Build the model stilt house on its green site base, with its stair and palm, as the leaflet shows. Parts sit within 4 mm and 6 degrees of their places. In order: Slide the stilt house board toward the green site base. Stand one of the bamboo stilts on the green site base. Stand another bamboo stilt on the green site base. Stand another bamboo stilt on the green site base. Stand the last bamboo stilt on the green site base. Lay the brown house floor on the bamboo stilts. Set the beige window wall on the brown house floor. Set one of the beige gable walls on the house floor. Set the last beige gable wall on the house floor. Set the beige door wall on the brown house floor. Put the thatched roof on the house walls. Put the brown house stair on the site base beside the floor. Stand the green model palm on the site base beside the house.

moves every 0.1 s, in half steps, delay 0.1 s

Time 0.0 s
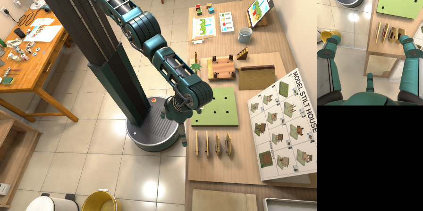C556 R488667331500600500589500455148t500416653i573542653m427542653e468590375

hold
B500500496
B500500487
B500500473
B500500459
R495500496 B500500446
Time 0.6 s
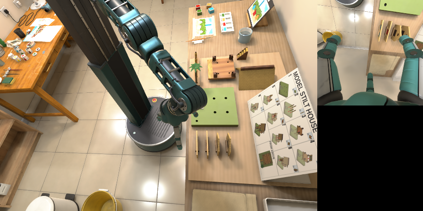C556 R480667326500600500586500449148t500416653i573542653m427542653e463590371

B500500437
B500500429
B500500424
R499500502 B500500422
B500500421
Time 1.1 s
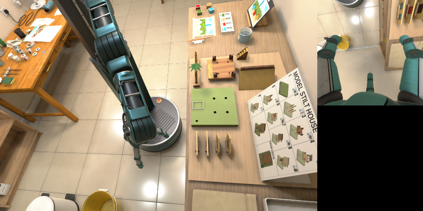C556 R448667311500600500573500431148t500416653i573542653m427542653e445590360

B500500424
B500500428
B500500436
B500500446
B500500457
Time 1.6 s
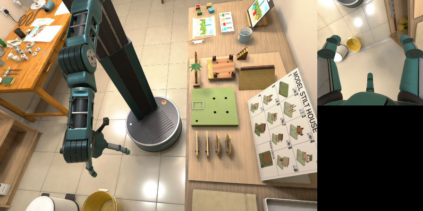C556 R407667304500600500551500414148t500416653i573542653m427542653e415590352

R504498501 B500500469
B500500483
R506500499 B503500495
B514500501
B529500502
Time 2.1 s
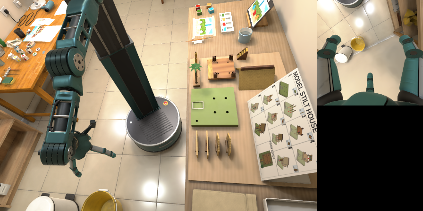C556 R399667304500600500546500411148t500416653i573542653m427542653e409590351

B543500501
B554500501
B560500501
B562500501
B559500501
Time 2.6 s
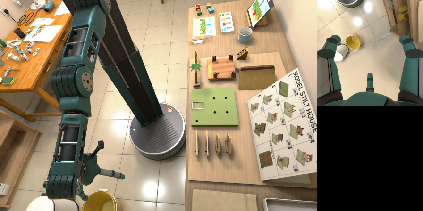C556 R413668277500600500546500411148t500416653i573542653m427542653e423590325

B551500500
B540500500
B526500500
B512500500
hold
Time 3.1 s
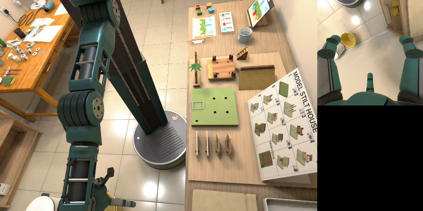C556 R422668261500600501546501411148t500416653i573542653m427542653e431590309

hold
hold
hold
hold
Rt500503499i498499499m502499499
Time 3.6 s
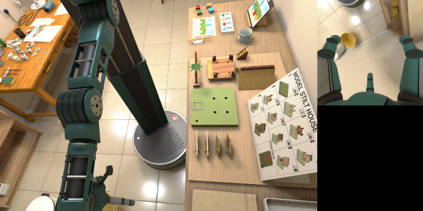C556 R421667262500600500546500411148t500416653i573542653m427542653e431590309

Rt500510502i489493503m511493503
Rt500527507i482489505m518489505
Rt500527506i482489504m518489504
Rt500527504i482489503m518489503
Rt500522501i481489501m519489501
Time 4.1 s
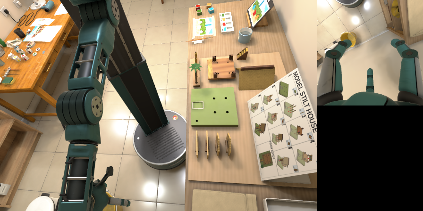C556 R421667262500600500546500411105t500443659i554531657m446531657e431590309

Rt500517499i482489500m518489500
Rt500512498i482489498m518489498
Rt500510496i485491497m515491497
Rt500510496i488493497m512493497
Rt500509495i492495496m508495496
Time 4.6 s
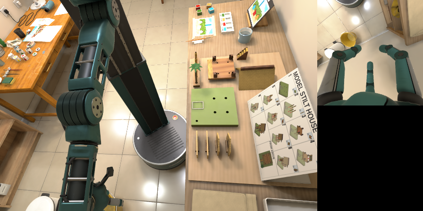C556 R421667262500600500546500411045t500469655i527515655m473515655e431590309

hold
hold
R500502500
R502506501500502503500
R503512502498504506500
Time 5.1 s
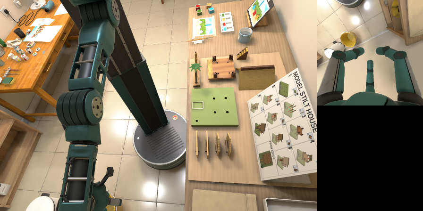C556 R422668262500600500546500411034t500475652i522513652m478513652e431590309

R504518501497504508500
R506522499497506510500
R508532503498508513500
R509536504495508516500
R510540507493510520500
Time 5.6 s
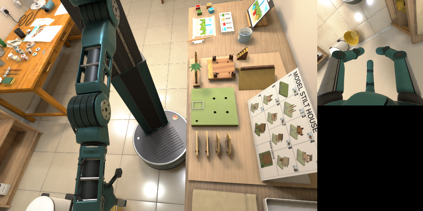C556 R423675262489599498541503409034t500475652i522513652m478513652e435596310

R510546510493512522500
R512550511492512524500
R512554514490512527500
R515554516486512529500
R516556522484514531500e537560528
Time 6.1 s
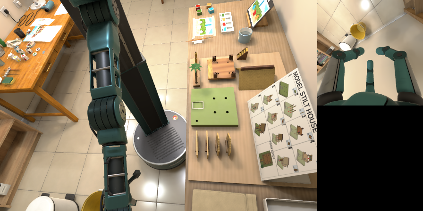C556 R425688266466594492530503405034t500475652i522513652m478513652e443608314

R519554524480514533500e538570536
R524554528478512533500e540574543
R532552531474510535500
R544548535468508536500
R560542537460504533500
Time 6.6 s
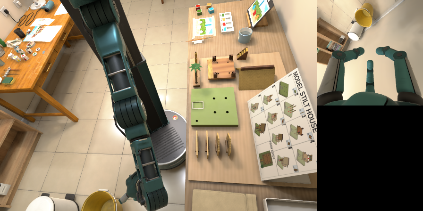C556 R432701273438575478521489403034t500475652i522513652m478513652e454626325

R577538540453498530500
R594528545448494523500
R605518546446488515500
R613512552448484506500
R616508559448482499500
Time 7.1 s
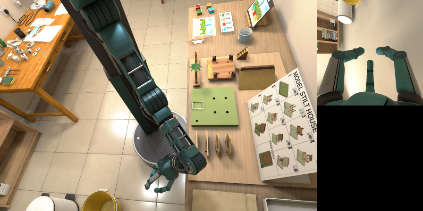C556 R456706283429546446532452418034t500475652i522513652m478513652e467645349

R610504570449482495500
R605502581448480489500
R596498592448480483500
R587494600448478476500
R575490603452478471500
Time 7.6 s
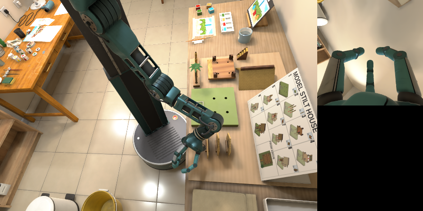C556 R481706302443523421536421451034t500475652i522513652m478513652e469654369

R565486606455476466500
R554482608457474460500
R544478608461472456500
R534474608463472452500
R524472605470470450500
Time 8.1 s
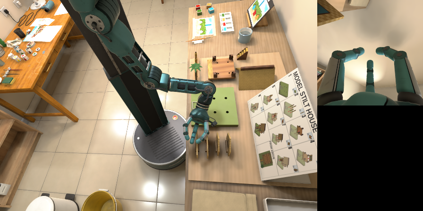C556 R497701329468505406510401491034t500475652i522513652m478513652e456663390

R515470601476470445500
R507470598485468444500
R504474595492468444500
R505486596505468449500
R520516610526466462500
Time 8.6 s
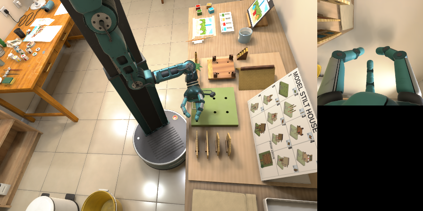C556 R501693358499502400458409499034t500475652i522513652m478513652e433666394

R537554630545464486500
R547580637554468511500
R547584637552474527500
R541576633550476533500
R533564630549476534500
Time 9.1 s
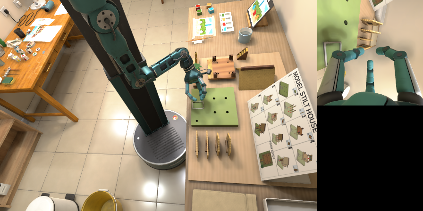C556 R512712393521544413469418451034t500475652i522513652m478513652e439666398

R527552628546476535500
R521540626543476532500
R518534633543476530500
R518516643535478526500
R514502648534478525500
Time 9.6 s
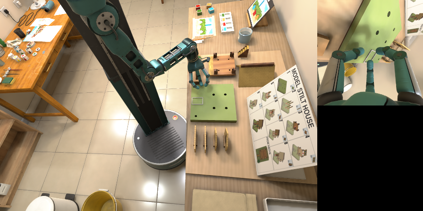C556 R516723423521579443503441419035t500475652i522513652m478513652e450663406

R508494640534480525500
R504486628532482521500
R504476618531482518500
R503462610532484517500
R499456602534484515500
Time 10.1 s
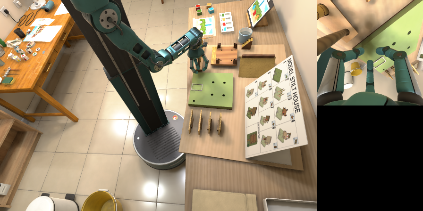C556 R516723452514594468525466409035t500475652i522513652m478513652e458660413

R493474580528486516500
R498472576528488513500t500500501
R505460581524490511500t500498501
R501466573520492510500t500496502
R499468564517494508500t500492502
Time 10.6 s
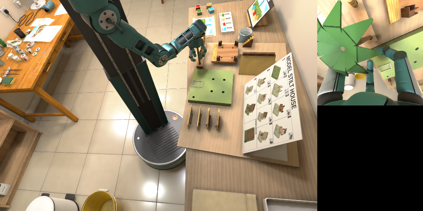C556 R513717471504600493540492409032t500479652i522513652m478513652e465656419

R502470554514496505500t500488501
R503474542512498504500t500484500
R507486528506500505500t500486499
R510494520503502502500t500490499
Rt500497500
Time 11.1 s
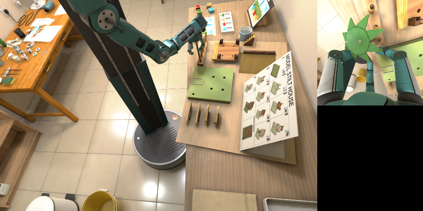C556 R511712478500600502544501410039t500468652i522513652m478513652e467654421

Rt500504502
Rt500508503
R510502507
Rt500503501
hold
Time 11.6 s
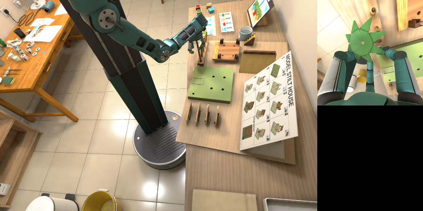C556 R512711480501600502544502410033t500478653i522513652m478513652e468654422

hold
hold
hold
R504502495497502500500t500498499i499499500m501499500
R501502488t500491499i504502501m496502501
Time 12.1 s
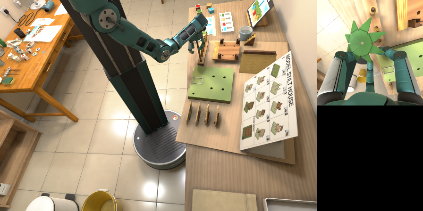C556 R512711480501600502543501410033t500477653i522513652m478513652e468654422

R499502484t500484498i509505500m491505500
R495500484497500500500t500478498i514508500m486508500
R495498484t500482500i516509500m484509500
R495500486t500485501i516509500m484509500
R497502490t500486501i516509500m484509500
